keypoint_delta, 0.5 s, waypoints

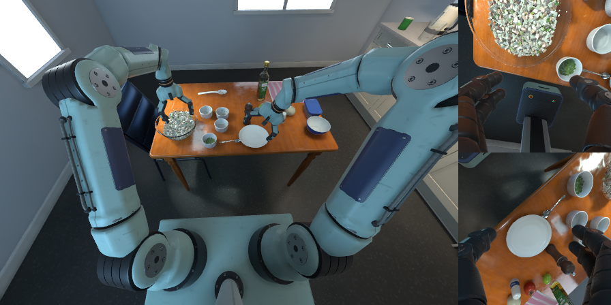R 150 597 561, -27 94 23, -73 -35 59, 123, tips 0 -75 178, 15 71 178, -15 71 178. L -269 577 636, 3 100 -2, 94 -2 35, 109, tips 0 69 177, 15 -62 178, -15 -62 178. Camera 1574, 0 82 57, 100 0 0

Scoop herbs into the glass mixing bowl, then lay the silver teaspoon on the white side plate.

R458532463395493502550462572t500502499i500501500m500501500 L571551505462500506550500490t500484500i500522490m500522490
